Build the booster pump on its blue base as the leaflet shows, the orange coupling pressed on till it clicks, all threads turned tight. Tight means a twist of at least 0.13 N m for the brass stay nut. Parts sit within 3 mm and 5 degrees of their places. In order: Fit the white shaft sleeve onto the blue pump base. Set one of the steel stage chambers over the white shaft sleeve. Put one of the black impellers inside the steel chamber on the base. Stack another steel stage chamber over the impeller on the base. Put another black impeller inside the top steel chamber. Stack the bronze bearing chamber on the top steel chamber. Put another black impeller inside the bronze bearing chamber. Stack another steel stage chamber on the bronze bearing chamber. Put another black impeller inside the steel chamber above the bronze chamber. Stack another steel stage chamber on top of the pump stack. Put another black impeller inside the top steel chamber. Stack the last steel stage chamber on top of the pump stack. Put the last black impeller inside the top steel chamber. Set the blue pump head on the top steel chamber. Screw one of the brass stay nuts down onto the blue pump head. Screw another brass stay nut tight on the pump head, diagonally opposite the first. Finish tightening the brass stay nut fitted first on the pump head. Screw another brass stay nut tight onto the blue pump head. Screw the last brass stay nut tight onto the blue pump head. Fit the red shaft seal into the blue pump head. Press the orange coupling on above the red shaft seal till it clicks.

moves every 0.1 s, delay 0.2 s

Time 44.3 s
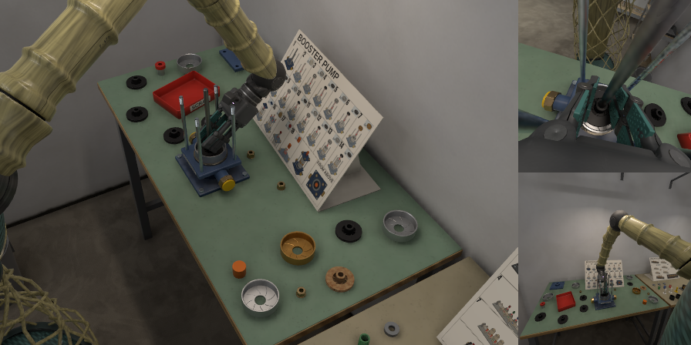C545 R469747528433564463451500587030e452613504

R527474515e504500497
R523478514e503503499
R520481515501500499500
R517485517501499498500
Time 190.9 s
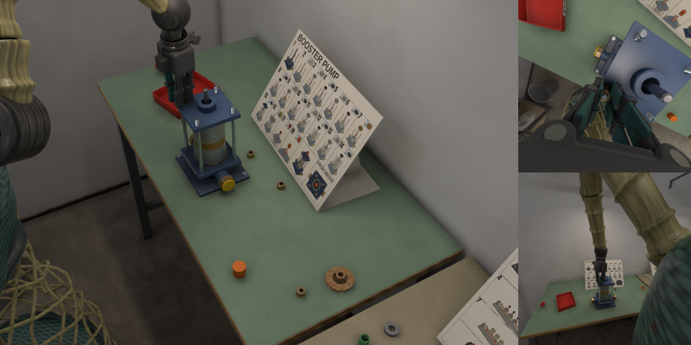C545 R451718532500600500563500423015e381563521

R501498501500499500514
hold
hold
hold
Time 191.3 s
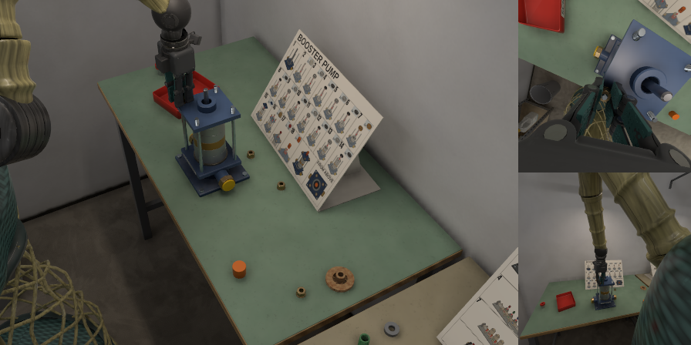C545 R451717532500600500563500423027e380563521

hold
hold
hold
R500490500
R500480500
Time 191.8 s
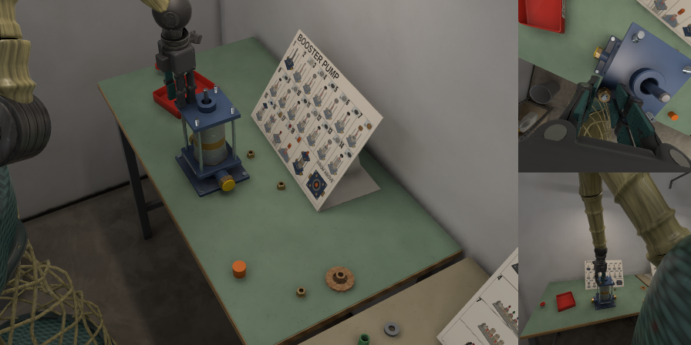C545 R451717532500600500564500423030e380563521

R501477504500498500500e488491488
R504480508500495499500e494492489
R510485514500493500500e500496495
R516488520499490500500e506500501
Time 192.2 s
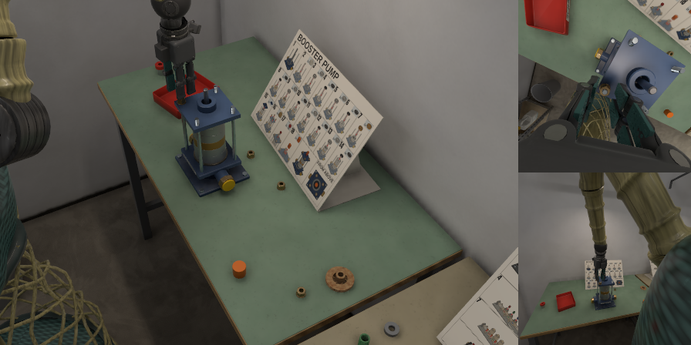C545 R452709534500600500566500425030e375560517

R526488525499485500500e518501504
R538488528500480500500e531501504
R552491524501477500500
R563498517501475500500
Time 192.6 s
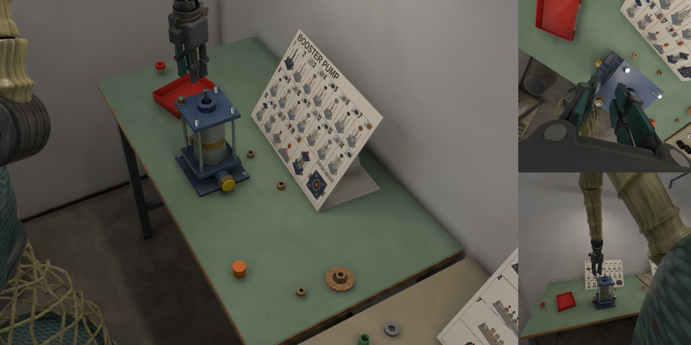C545 R465703545500600499583500445030e383560518

R565511509500472500500
R559527502500469500500
R541546495501469500500
R523560489501471499500
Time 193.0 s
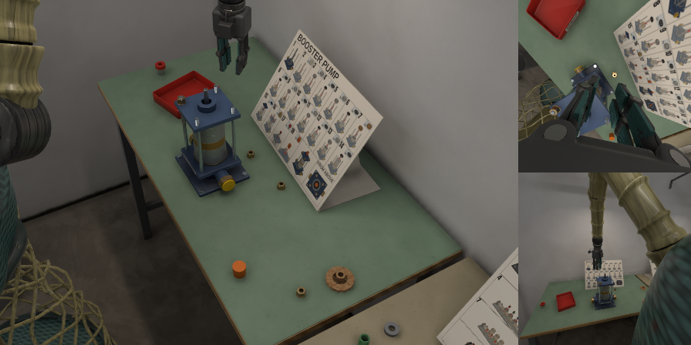C545 R489708549499600499598500479030e412564518

R509567486501473499500e563525497
R501567486500475499500e560528497
R499563486500477500500e554530498
R499557487501480500500
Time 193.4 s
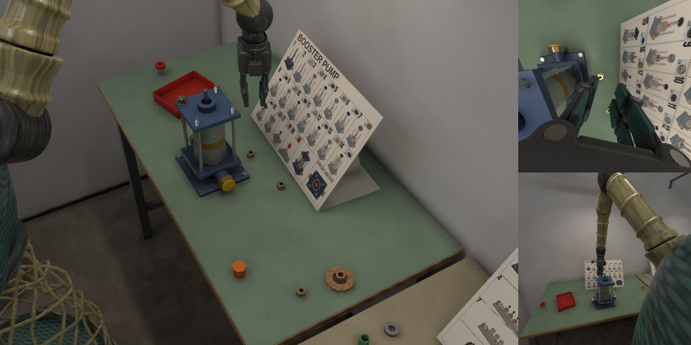C545 R496735544500600499598500519030e439575517

R500547489501483500500
R500537491501486500500
R499527494501490499500
R499518495500493499500
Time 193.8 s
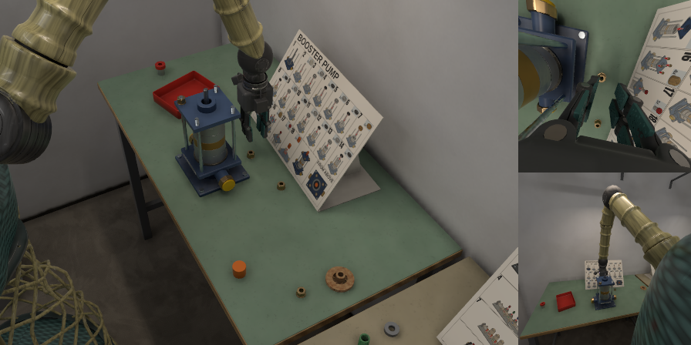C545 R496758539500600500589500546030e457587517

R499509498
hold
hold
hold
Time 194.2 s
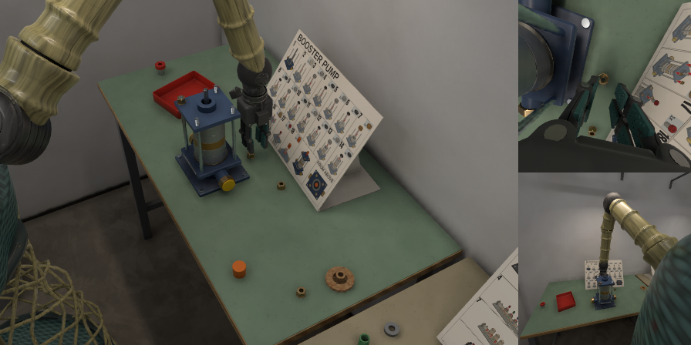C545 R496761538500600500587500550030e460591517

hold
R499499500
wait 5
R499499500
hold
hold
hold
R495513502500500500504
